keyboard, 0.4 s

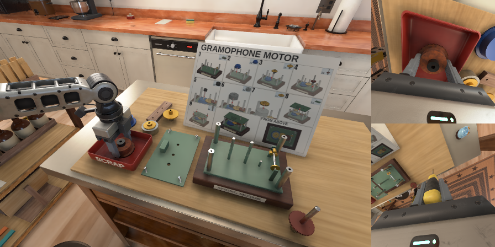R 461 132 146, 2 100 1, 84 -1 -54, 29. L -205 422 376, 0 100 0, 30 0 95, 60. Base. Head 18 41. Camera 457, 0 66 75, 100 0 0

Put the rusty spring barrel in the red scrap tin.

R> x10 L> f1 z12
